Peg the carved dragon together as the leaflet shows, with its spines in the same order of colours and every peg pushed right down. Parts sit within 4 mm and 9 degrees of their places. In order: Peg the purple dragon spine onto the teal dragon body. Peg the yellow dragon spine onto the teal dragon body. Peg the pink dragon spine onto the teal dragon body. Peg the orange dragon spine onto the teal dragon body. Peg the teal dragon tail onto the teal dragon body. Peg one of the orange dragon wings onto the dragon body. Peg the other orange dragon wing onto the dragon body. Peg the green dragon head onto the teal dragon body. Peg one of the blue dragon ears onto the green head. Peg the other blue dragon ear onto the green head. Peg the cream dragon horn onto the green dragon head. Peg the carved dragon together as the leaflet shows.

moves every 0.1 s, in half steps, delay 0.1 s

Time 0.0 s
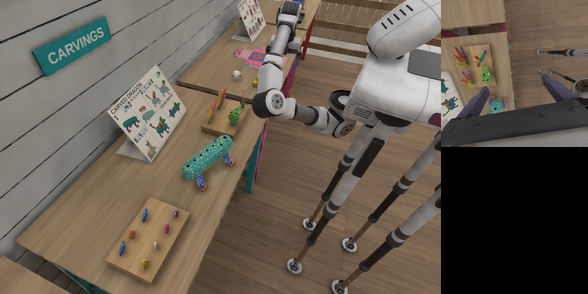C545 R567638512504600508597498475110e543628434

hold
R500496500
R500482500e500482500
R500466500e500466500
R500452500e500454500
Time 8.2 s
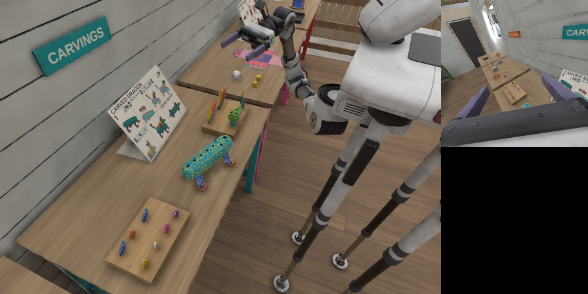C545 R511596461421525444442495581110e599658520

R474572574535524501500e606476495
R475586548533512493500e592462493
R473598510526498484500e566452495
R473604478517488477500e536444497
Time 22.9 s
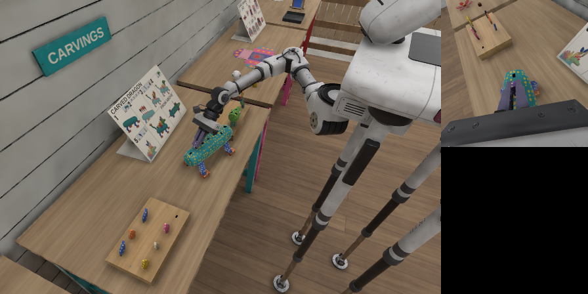C545 R476692447453572448426500567007e581633519

hold
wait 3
R500500500500500500527
hold
hold
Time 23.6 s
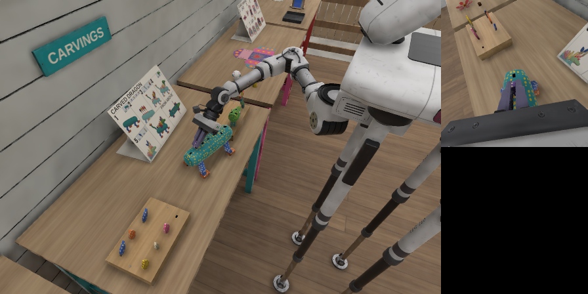C545 R476692446454572448426500567007e581632519

hold
hold
hold
hold
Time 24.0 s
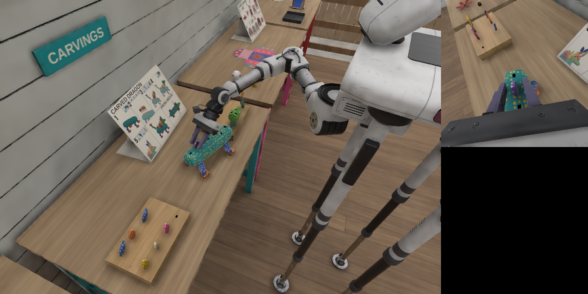C545 R476692446454572448426500567034e581632519

hold
R497500496
R485496482
R472494460500498500500
R462494433502496502500
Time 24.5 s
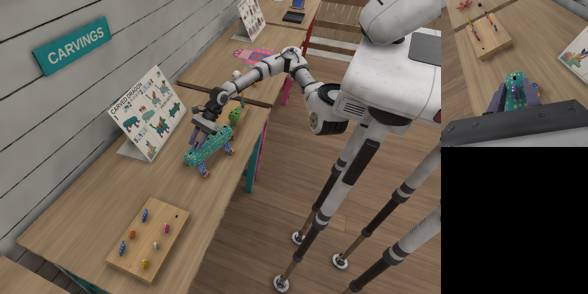C545 R473691443454572448425500566034e576631518

R459494413502496502500
R464496400500494500500
R469500395500492500500
R473506395500492502500
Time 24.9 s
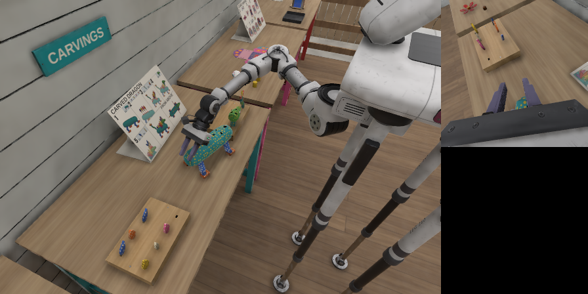C545 R465691423457573447422500563034e558627510

R475510394500492502500
R477512396498490500500
R477510394498490500500
R475512394498490500500
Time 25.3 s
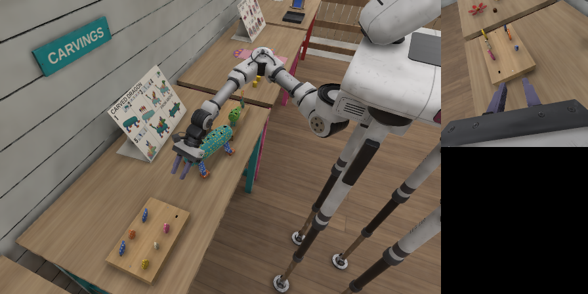C545 R460693401460572443418500558034e541627500

R475512394500490502500
R477512394500490502500
R477512394498490502500
R477514394498490500500
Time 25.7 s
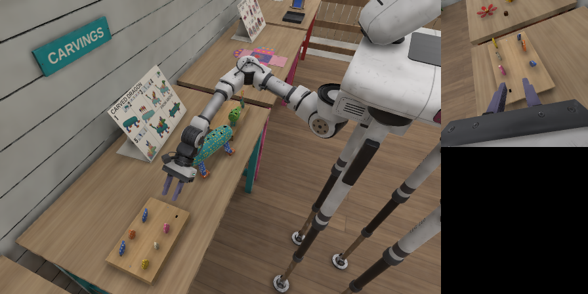C545 R455696379464571440414500551034e526630485

R477514396498490500500
R477514394498490500500
R475514396498492500500e453522412
R475520396500492500500
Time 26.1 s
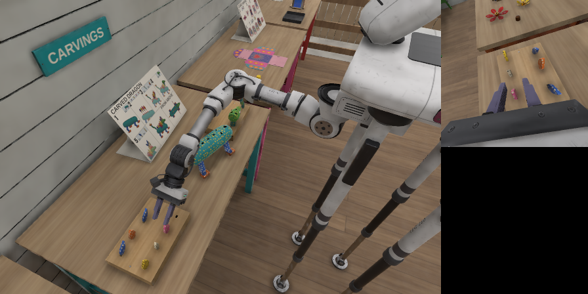C545 R450699357469571437411501545034e515636468

R474528403500492502500
R473540413500492502500
R471544427
R476542443500498502500
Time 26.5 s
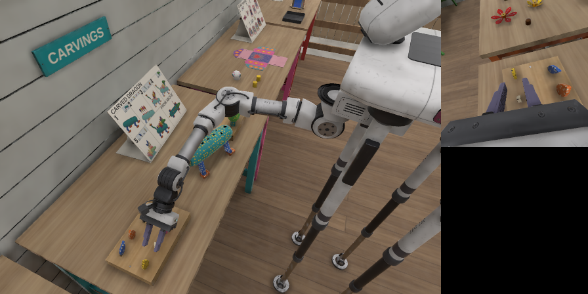C545 R444706339472571435409501540034e509644450

R480536456500498502500
R483528468
R489522477
R494514489
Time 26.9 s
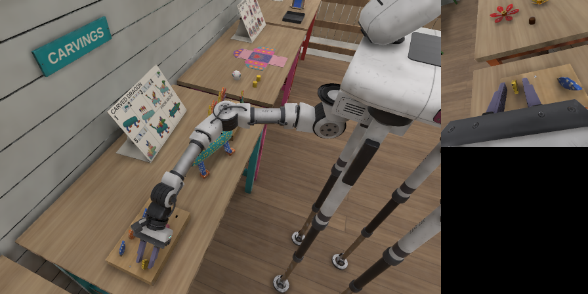C545 R441713331472571435408500539034e508650441

R498510498
hold
R500504500
hold
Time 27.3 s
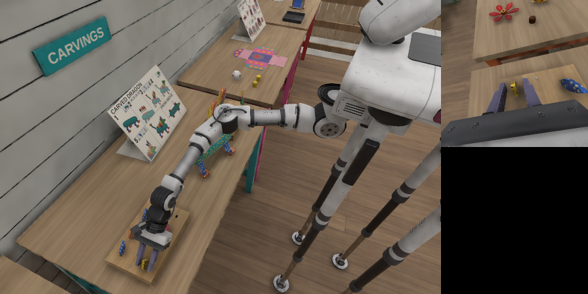C545 R441714331472571435408500540034e508651440

hold
hold
R500500500500500500466
hold
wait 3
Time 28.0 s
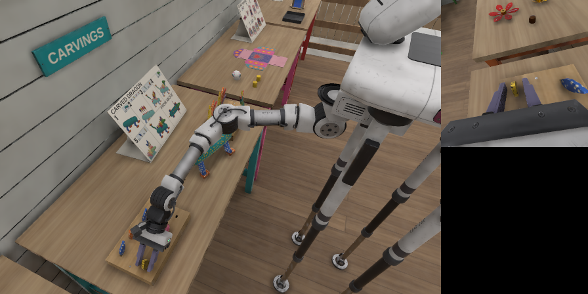C545 R441714331472571435408500540020e508651440

hold
hold
hold
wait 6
R500472500
